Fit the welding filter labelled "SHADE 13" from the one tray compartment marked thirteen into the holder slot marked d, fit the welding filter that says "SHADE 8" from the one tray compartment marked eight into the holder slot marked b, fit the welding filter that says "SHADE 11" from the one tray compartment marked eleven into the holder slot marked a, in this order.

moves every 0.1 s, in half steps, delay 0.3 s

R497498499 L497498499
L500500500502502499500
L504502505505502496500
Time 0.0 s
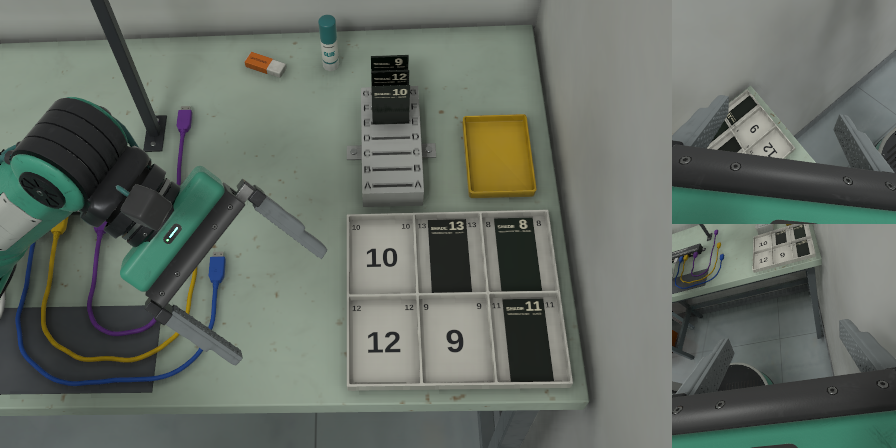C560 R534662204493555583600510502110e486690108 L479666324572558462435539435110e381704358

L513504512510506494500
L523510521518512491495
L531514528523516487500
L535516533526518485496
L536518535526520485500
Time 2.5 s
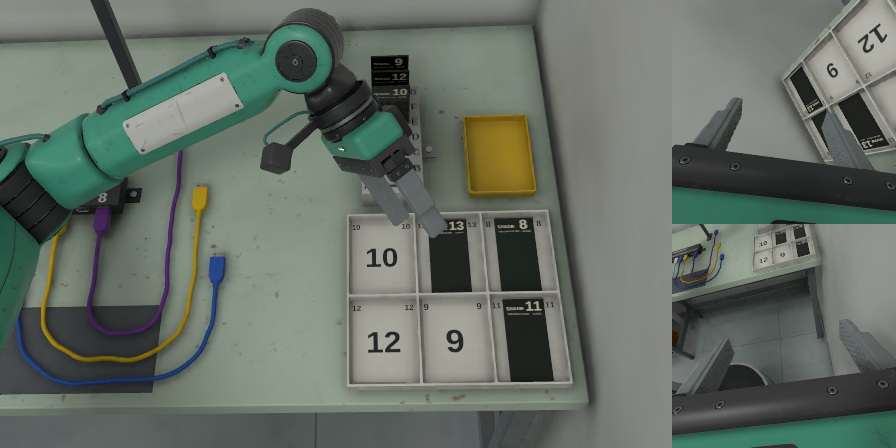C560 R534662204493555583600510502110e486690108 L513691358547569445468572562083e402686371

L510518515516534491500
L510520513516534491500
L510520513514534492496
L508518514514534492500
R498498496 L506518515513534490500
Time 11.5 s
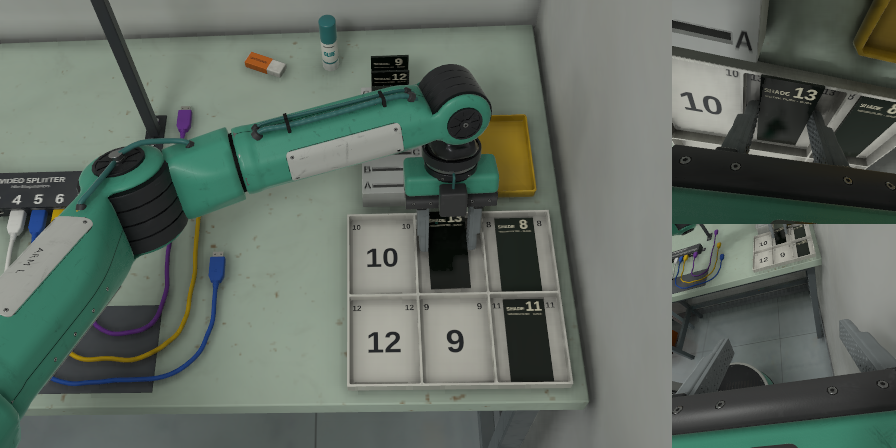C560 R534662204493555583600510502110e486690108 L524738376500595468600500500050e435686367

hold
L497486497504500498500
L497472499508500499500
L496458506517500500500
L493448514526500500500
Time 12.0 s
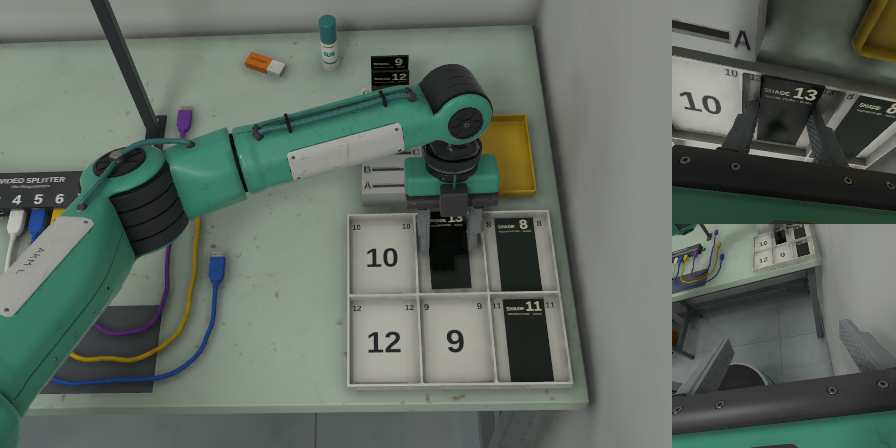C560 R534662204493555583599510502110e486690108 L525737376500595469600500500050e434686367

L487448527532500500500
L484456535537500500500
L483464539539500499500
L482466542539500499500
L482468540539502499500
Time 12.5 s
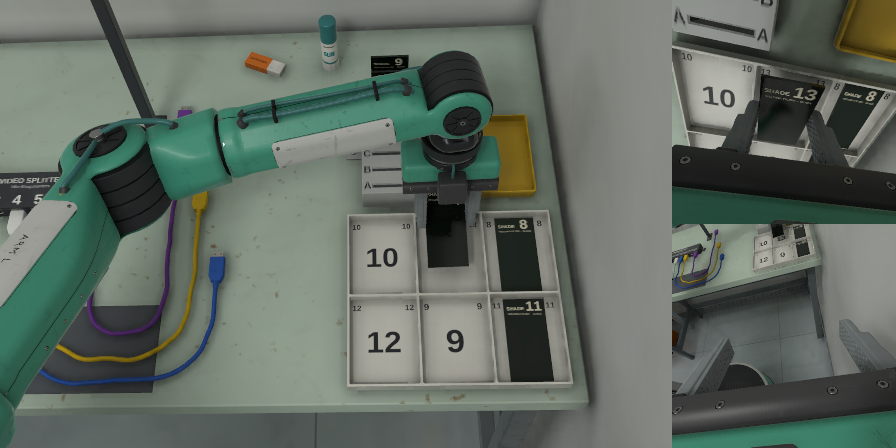C560 R534662204493555583600510502110e486690108 L523726381500600493600500500050e430678371

L483470539539502499500
L483470537539500499500
L481472538539500501500
L480474536539500501500
L482476535540500499500
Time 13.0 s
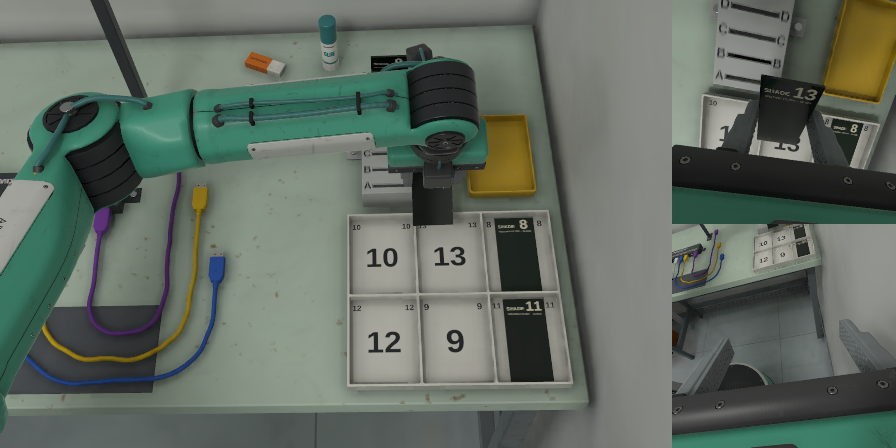C560 R534662204493555583599510502110e486690108 L519718393501596529600499499050e425670374

L482478535540500499500
L481480534539500499500
L481482534539500499500
L481484534539500501500
L481488534539502501500
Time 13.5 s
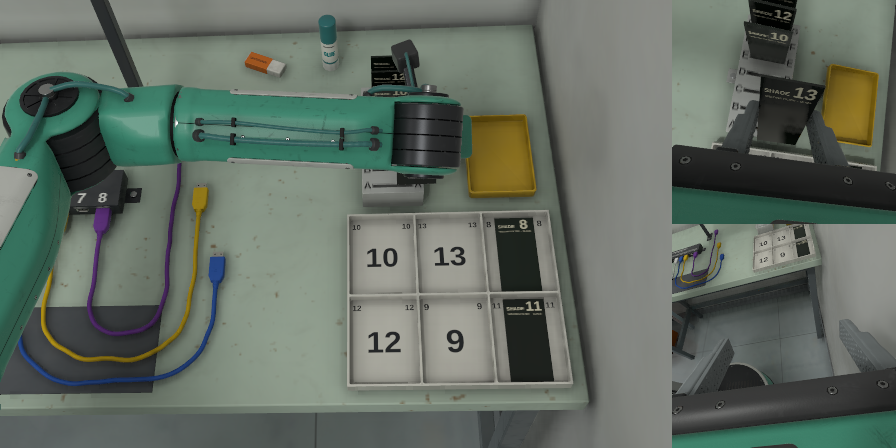C560 R534662204493555583599510502110e486690108 L514713403501579561600499499050e420665376

L481494534539502499500
L480502532536500498500
L483510528532500500500
L489512520522500500500
L493506509513500499500
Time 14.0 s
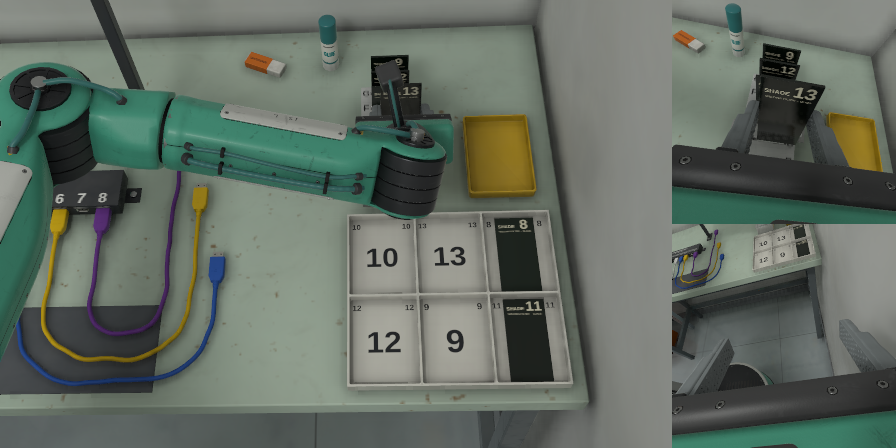C560 R534662204493555583599510502110e486690108 L510711412502553585600500498050e417663376

L494500502506500500500
L496498500
hold
hold
L498500501
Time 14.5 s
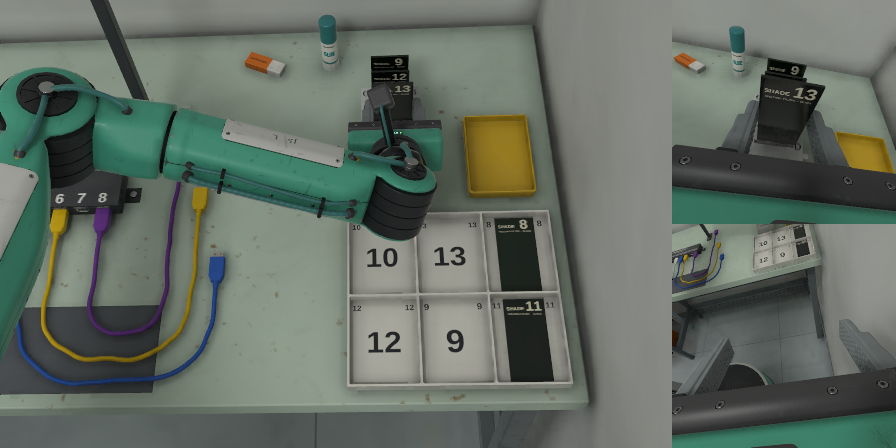C560 R534662204493555583600510502110e486690108 L508714415502543590600500498050e417665376

L496506502
L494510502
L494512502
L496510500
L497510497
L498514496
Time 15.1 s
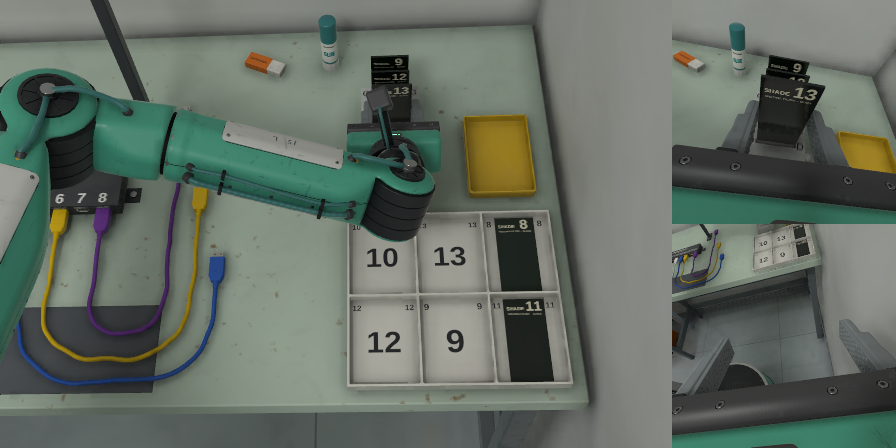C560 R534662204493555583599510502110e486690108 L508716416502543590600500498050e417665376

L499520498
L498522501
L497520499
L497516499
L497514499
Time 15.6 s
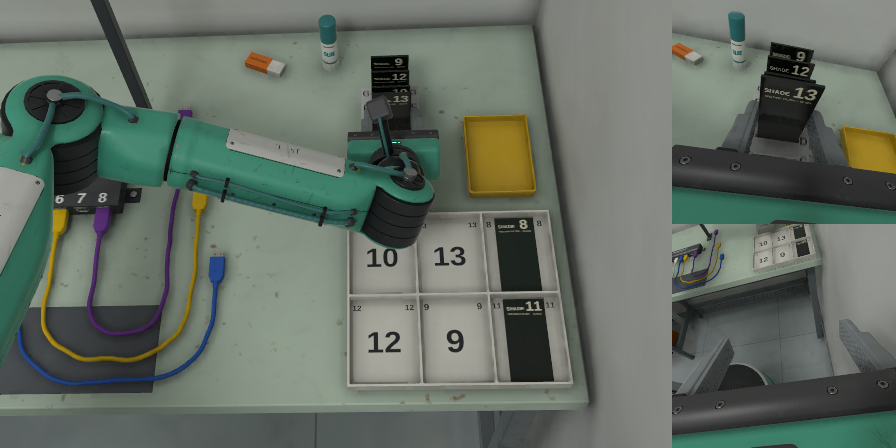C560 R534662204493555583599510502110e486690108 L508721416502543590600500498050e418668375

hold
hold
hold
L499500498499500498510
L499500498499500498508
L499500498500500500500
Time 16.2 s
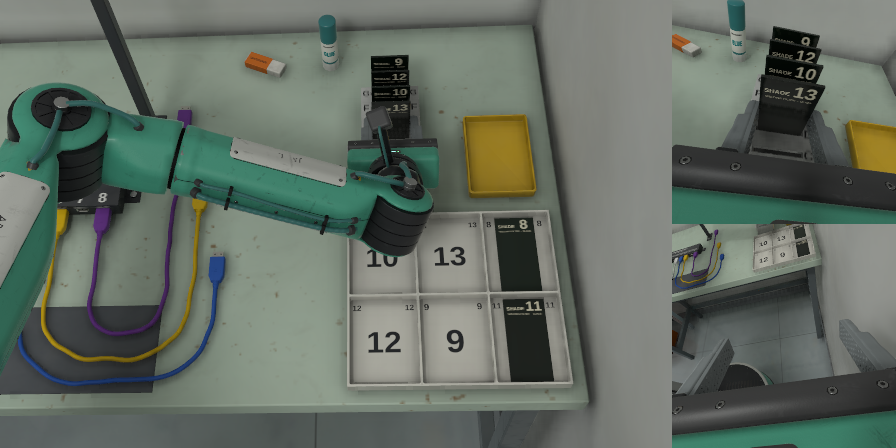C560 R534662204493555583600510502110e486690108 L507724416502543590600500498050e419670375

hold
hold
hold
L496490491496500500500
L497482482491500499500
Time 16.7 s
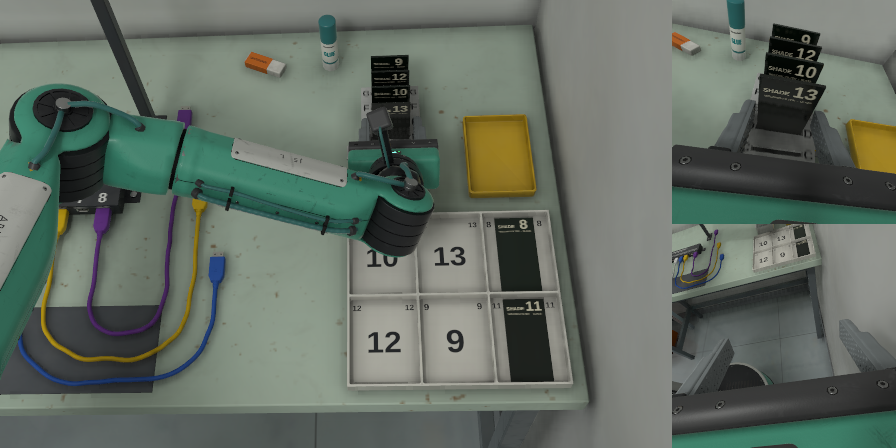C560 R534662204493555583599510502110e486690108 L508725416502543590600500498058e419670375

L504476472485500500500
L512478465478500500500
L519484462470500501500
L526492463464500502500
L531496466463498500500
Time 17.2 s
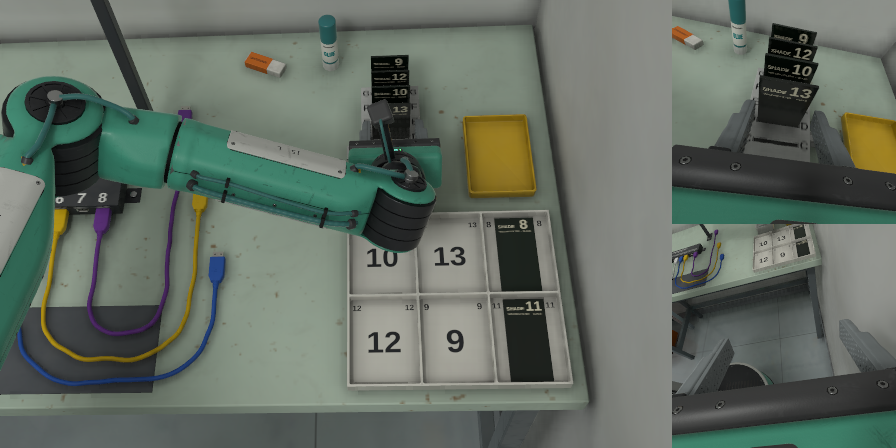C560 R534662204493555583600510502110e486690108 L509721411502552585600500498058e418667375

L533498465463500500500
L533498463463500500500
L533496463463500500500
L533498465463500500500
L533498465461500501500
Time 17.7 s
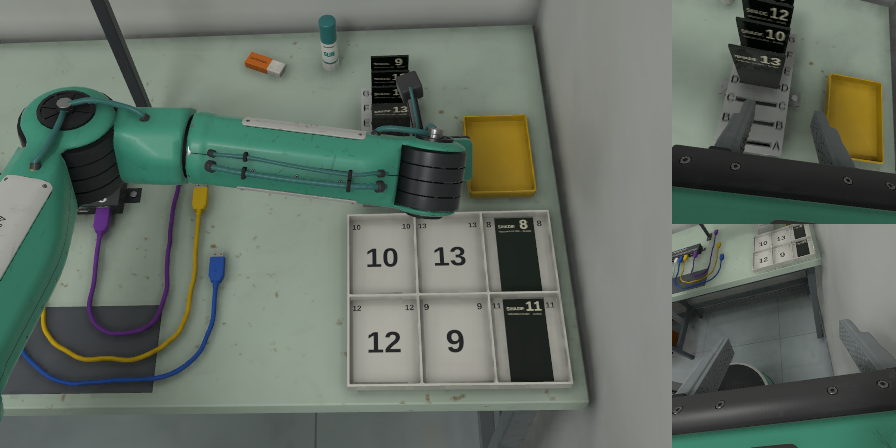C560 R534662204493555583599510502110e486690108 L518720402501578563600500499058e424672374

L533498465463500500500
L533496465463500500500
L533498463463500500500
L533498463463500500500
L533500463463500500500
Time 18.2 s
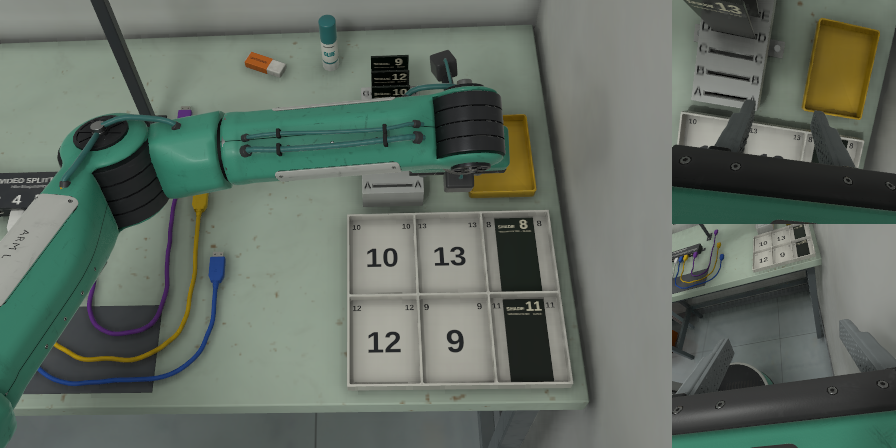C560 R534662204493555583600510502110e486690108 L527720392500595532600500499058e434678370

L534502462463500500500
L533504463463500500500
L533508463463500500500
L533516463463500500500
L531524464466502501500
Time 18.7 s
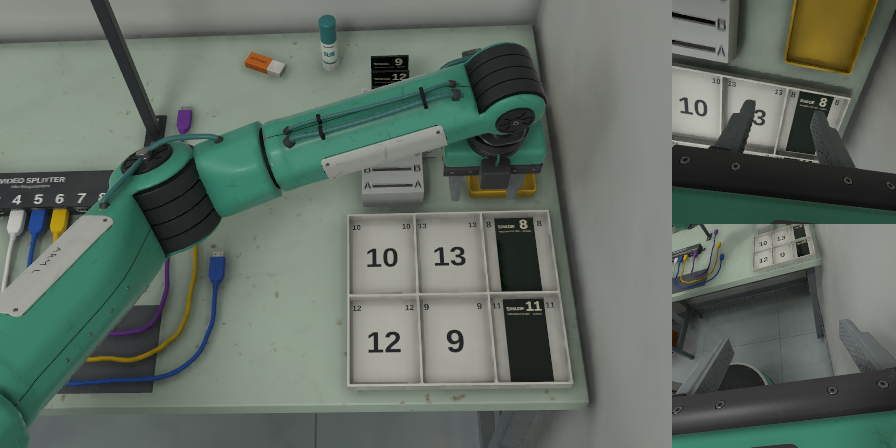C560 R534662204493555583600510502110e486690108 L537721383500600498600500499058e447682363

L527528470470502499500
L524528473474500500500
L514520481481500501500
L507510486489500500500
L501502493
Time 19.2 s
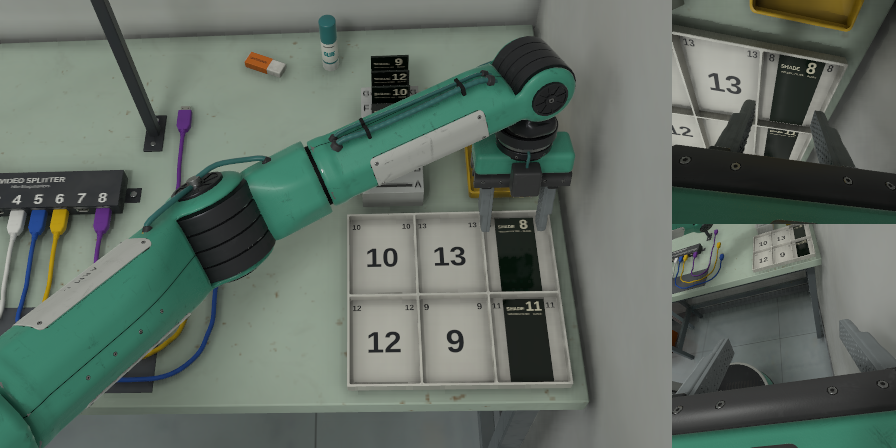C560 R534662204493555583600510502110e486690108 L546728375499595467600500498058e461684355

hold
L497498497500500500500
hold
hold
L497508499
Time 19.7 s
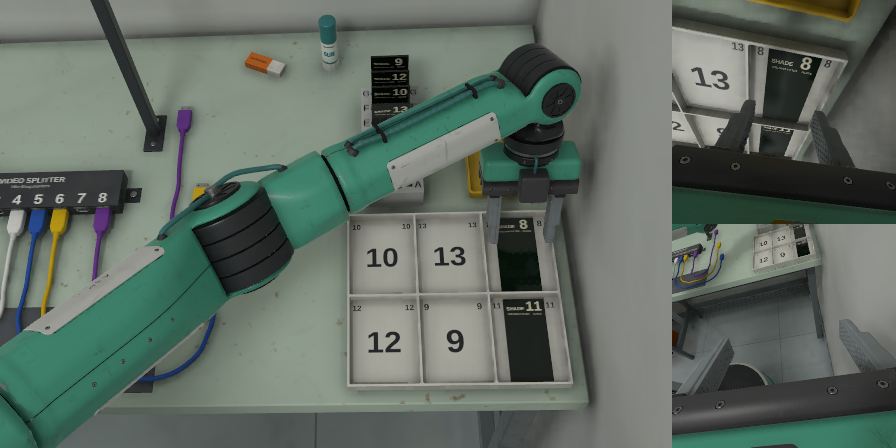C560 R534662204493555583600510502110e486690108 L547730374499593463600500498058e464684353

L500520500501498497500
L499530498
L497530499
L497522499500500500500
L497514497
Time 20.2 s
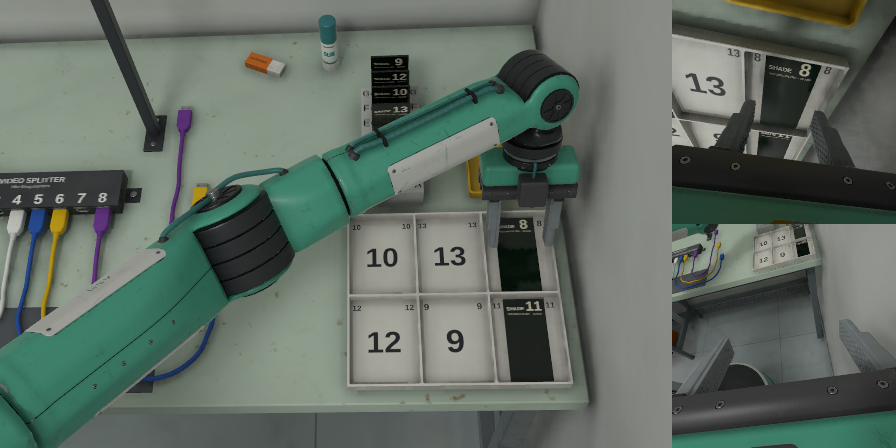C560 R534662204493555583599510502110e486690108 L547734374500593463600499499058e464685352

hold
L497500497
L497500497500500500483
hold
hold
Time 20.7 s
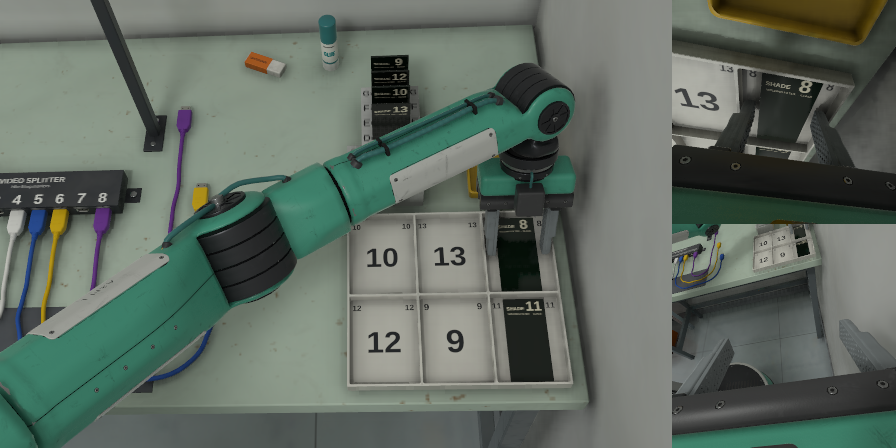C560 R534662204493555583600510502110e486690108 L547738374500593462600500499057e464686351

hold
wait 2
L499488498504500500500
L497476499508500499500
L493460503517500500500
L484448509523500499500
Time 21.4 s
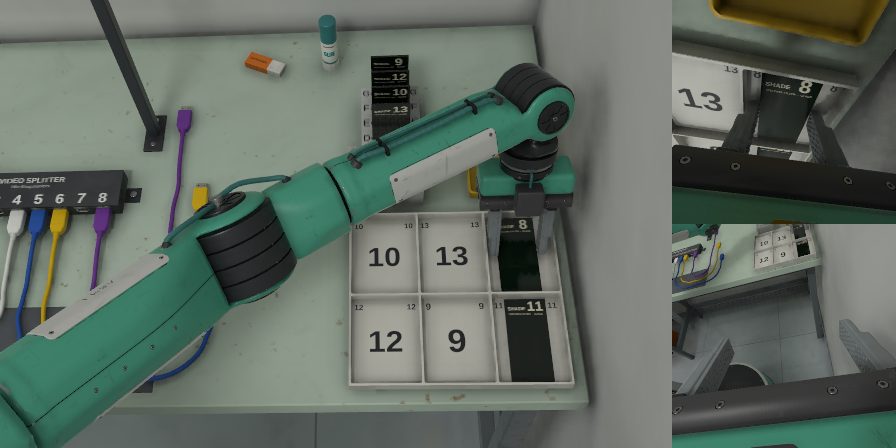C560 R534662204493555583599510502110e486690108 L547737374500593463600500499050e464686351

L476448516530500499500
L469456524536500498500
L466464529539500499500
L466466529537500500500
L466468527537500500500e462478528
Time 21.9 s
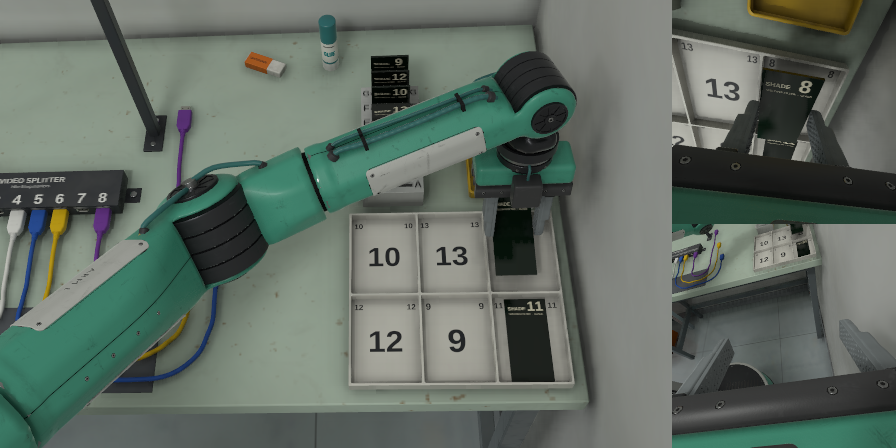C560 R534662204493555583600510502110e486690108 L543726377501599487600499499050e454685359

L463470526539500499500e459478527
L461470527539500499500
L463474526537500500500
L462476524537500500500
L462476524539500499500
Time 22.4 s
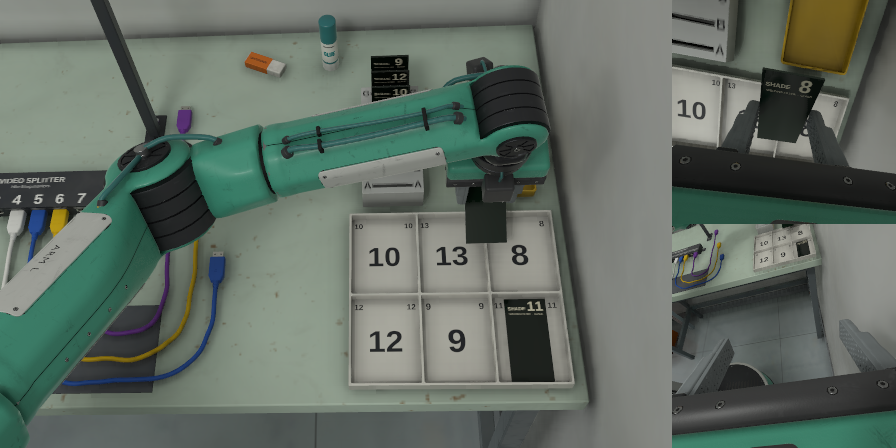C560 R534662204493555583599510502110e486690108 L534719385501597522600499498050e441680366

L461476522539500499500
L463480521539500499500
L463482521539500499500
L463484519537500500500
L463484519537498500500
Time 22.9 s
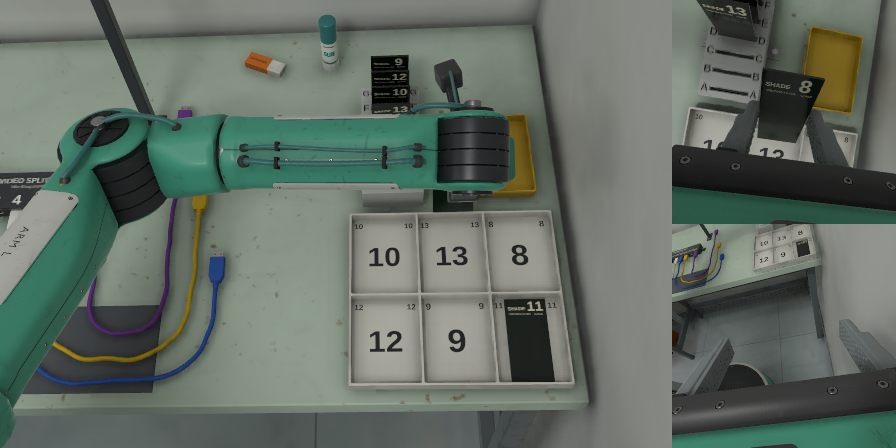C560 R534662204493555583599510502110e486690108 L524714392502584555600499498050e430674372

L463488519539498499500
L461492520539500499500
L460496518539500499500
L464504517534500499500
L468512517530500501500
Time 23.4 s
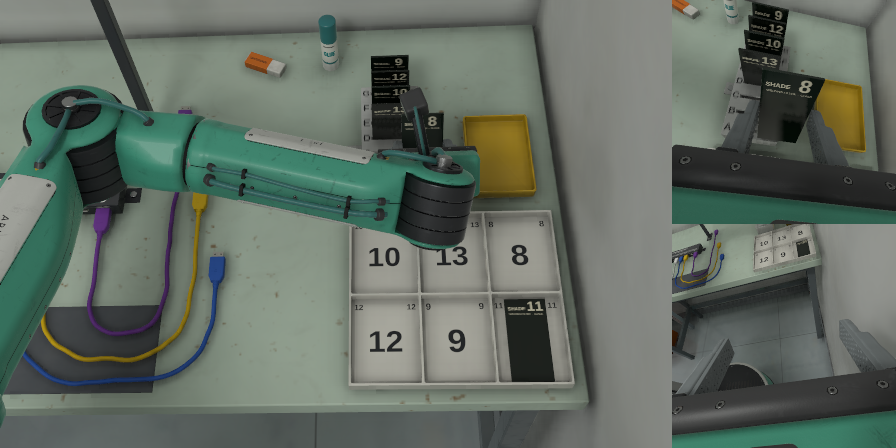C560 R534662204493555583599510502110e486690108 L514711398502559581600499498050e423669375

L477512512522500500500
L485506506513500499500
L492500501
hold
hold
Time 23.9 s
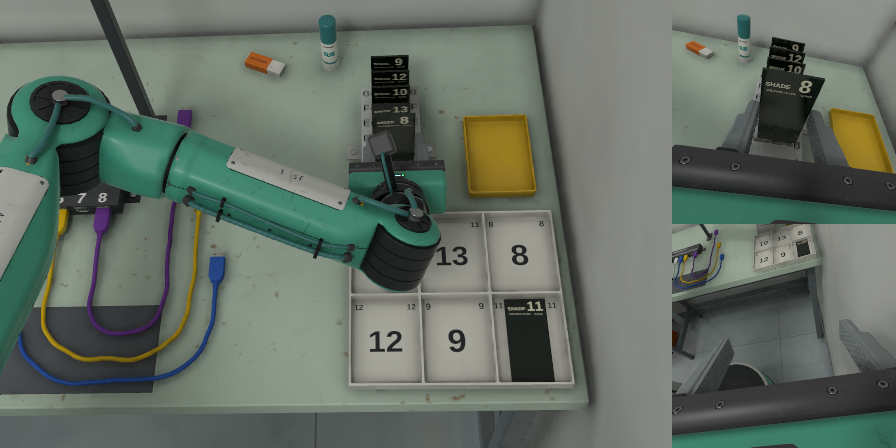C560 R534662204493555583599510502110e486690108 L508714402502539592600499498050e419667375

L497496499
L497498499
L497502499
L497506499502500499500
L497510499
L497510497
L497510497
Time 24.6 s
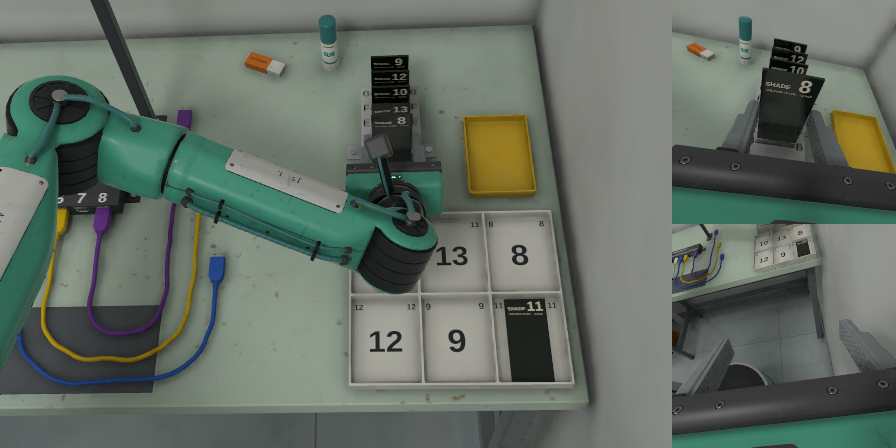C560 R534662204493555583599510502110e486690108 L507715402502538592600499498050e419668375

L497512499
L499514498
L499516498
L498518496
L497518497
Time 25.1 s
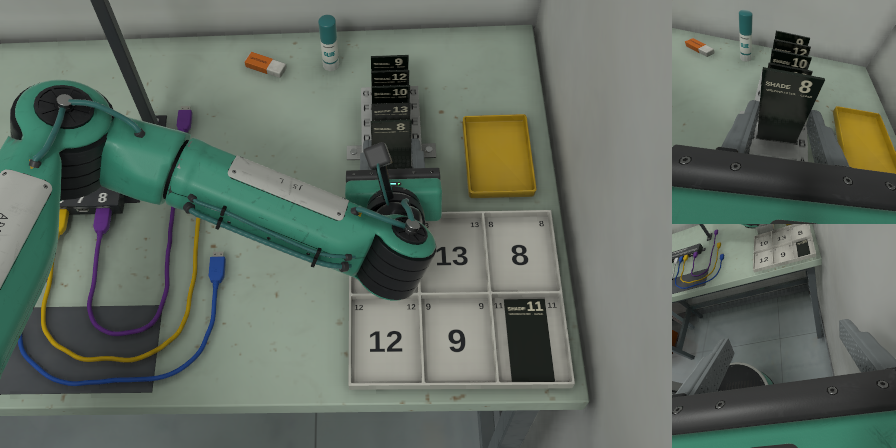C560 R534662204493555583600510502110e486690108 L507719402502538593600499498050e420669375

L497516499
L497514499
hold
hold
L497500497500500500510
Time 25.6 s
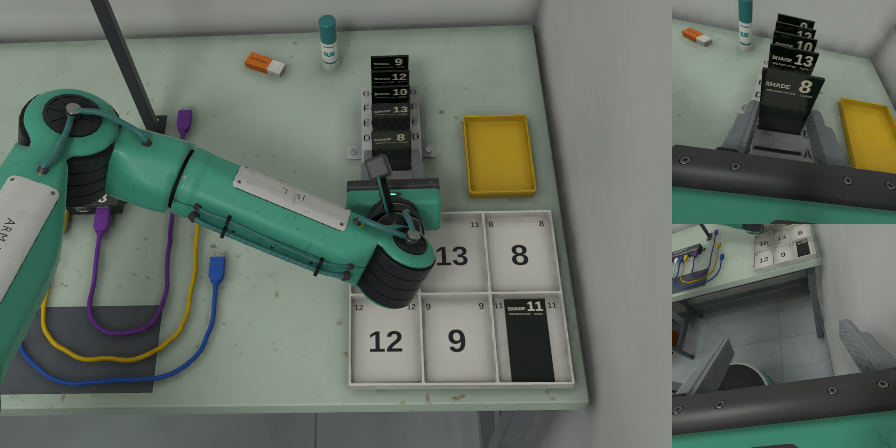C560 R534662204493555583600510502110e486690108 L507724402502538593600499498050e421672374

L497500497500500500508
hold
L499498498
hold
hold
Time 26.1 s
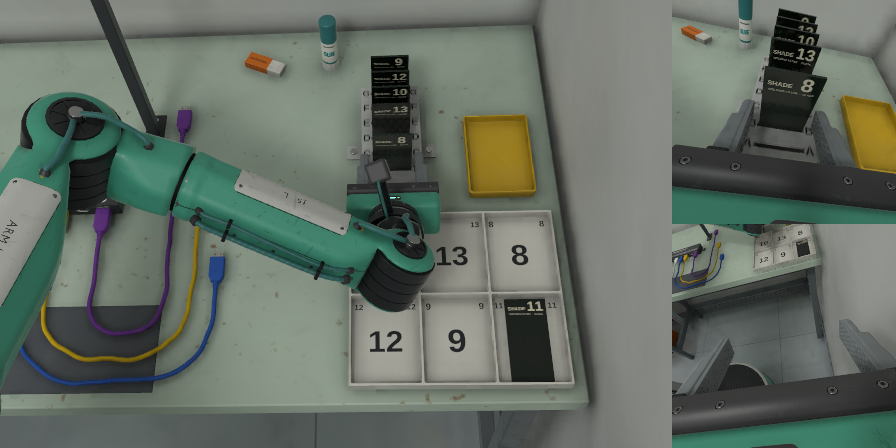C560 R534662204493555583599510502110e486690108 L507725402502537593600499498058e421672374

L497496499
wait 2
L498490490496500500500
L499484481491500499500
L503480471485500500500
L508480462477500501500
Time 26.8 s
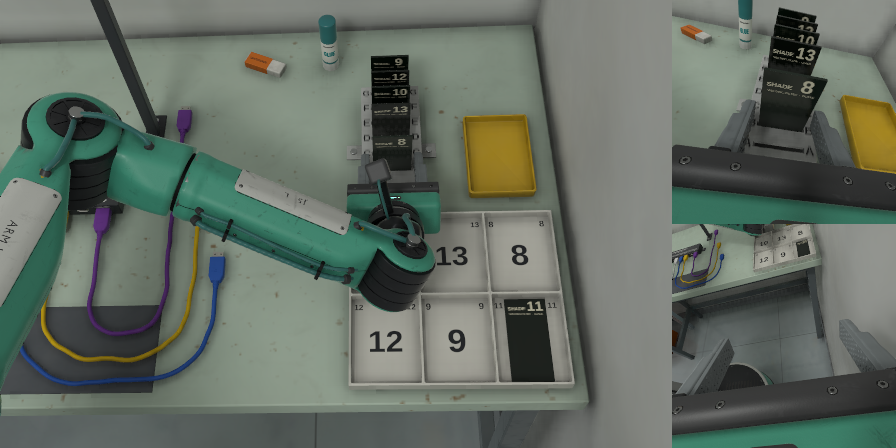C560 R534662204493555583600510502110e486690108 L507725402502538592600499498058e421672374

L518484458470500501500
L526490457466500501500
L529496454463500500500
L530496456463500500500
L530496456463500500500
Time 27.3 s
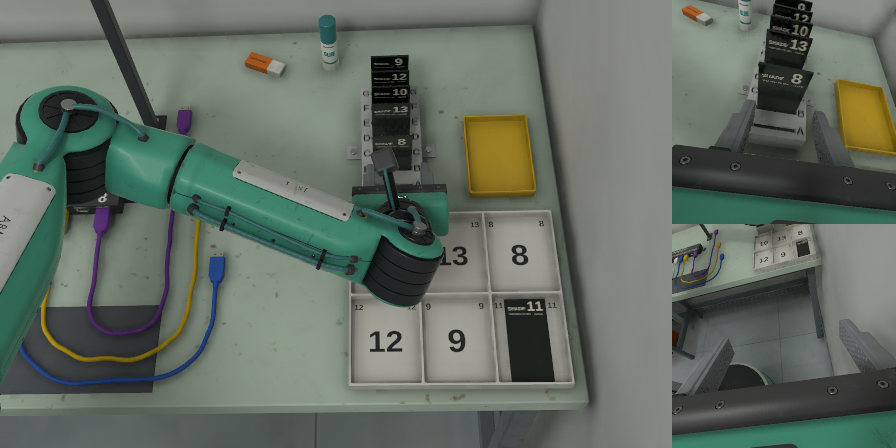C560 R534662204493555583600510502110e486690108 L510721393502556583600499498058e422671374

L530496456463500500500
L531496455463500500500
L531496455464500502500
L531496455464500502500
L531496455465500499500
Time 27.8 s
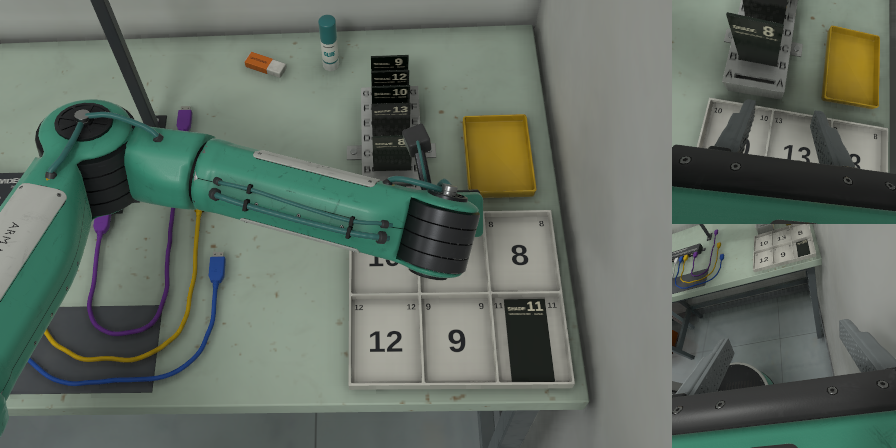C560 R534662204493555583600510502110e486690108 L519720381502581559600499498058e428676372

L531496453465500499500
L531496453463500500500
L531498455463500500500
L531498455463502500500
L531498453463500500500
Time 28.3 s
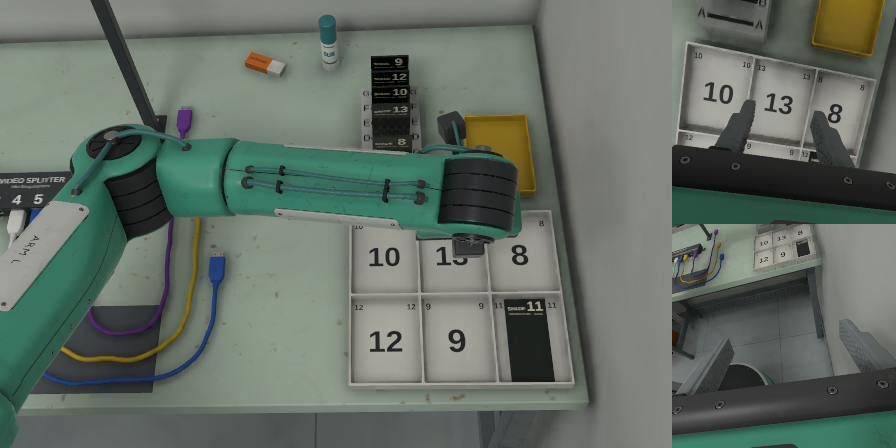C560 R534662204493555583600510502110e486690108 L528720369501596529600500499058e437681368

L529500454464500502500
L531504455465500499500
L531508455465500499500
L529516454463500500500
L528524456464500502500
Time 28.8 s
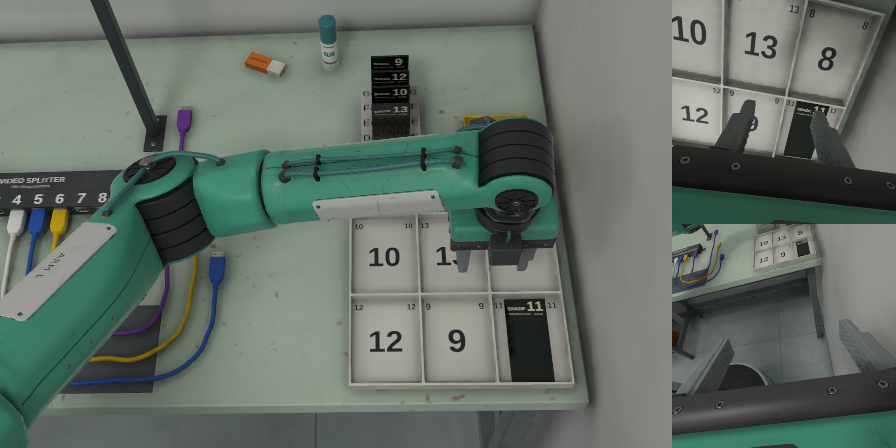C560 R534662204493555583600510502110e486690108 L537720357500600495600500499058e447687362

L525530462470500499500
L521526468474500500500
L513518478482500499500
L507510484489500500500
L501502493496500500500
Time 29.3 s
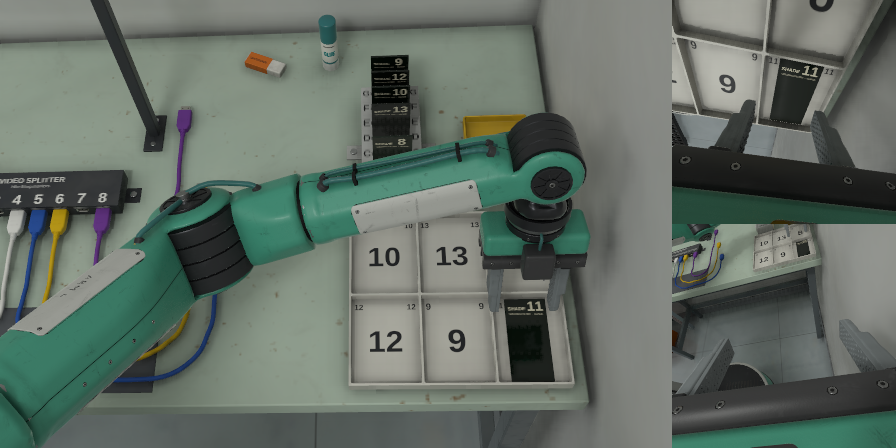C560 R534662204493555583599510502110e486690108 L545727347500593465600500499058e455693354

L498498496
hold
hold
L497512499
L499526498500502500500
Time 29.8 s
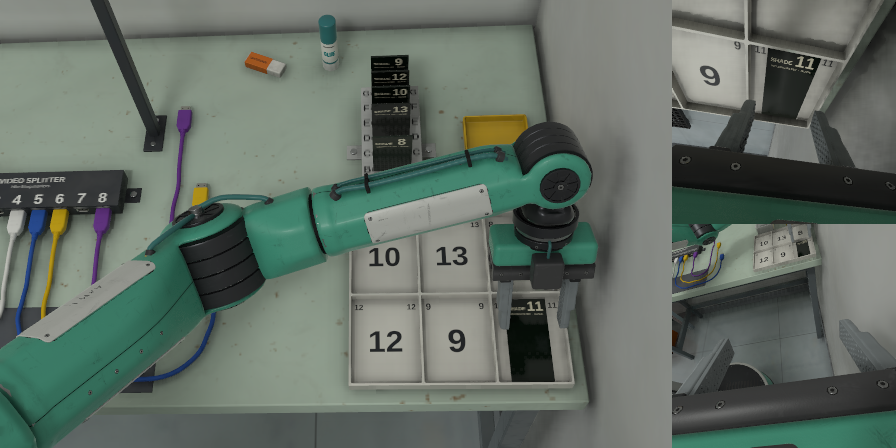C560 R534662204493555583600510502110e486690108 L547729344500591458600500498058e456694353

L498534496
L497532499
L497524499
L497514499
hold
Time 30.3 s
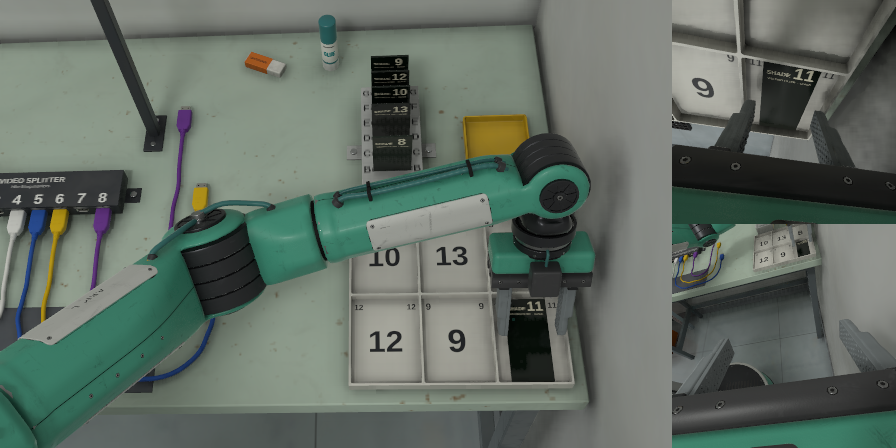C560 R534662204493555583599510502110e486690108 L547736344499590457600500498058e456696352

hold
L498500496500500500483
hold
hold
hold
